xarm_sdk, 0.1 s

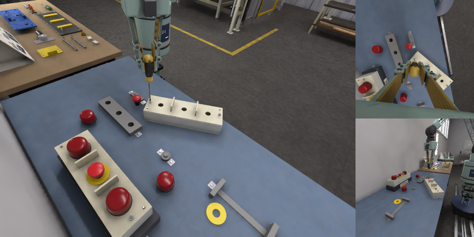R 645 -550 239, 0 0 -100, 42 91 0, 31. Base. Camera 1085 -895 569, -43 53 -74, 72 69 8
arm.set_servo_cartesian([645.3, -549.7, 239.2, 179.8, 0.0, 155.0])
arm.set_gripper_position(148)
base.move(0.0, 0.0, 0.0)

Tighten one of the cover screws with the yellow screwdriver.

arm.set_servo_cartesian([645.1, -550.7, 240.2, 179.8, 0.0, 175.0])
arm.set_gripper_position(99)
base.move(0.1, -0.1, 0.0)
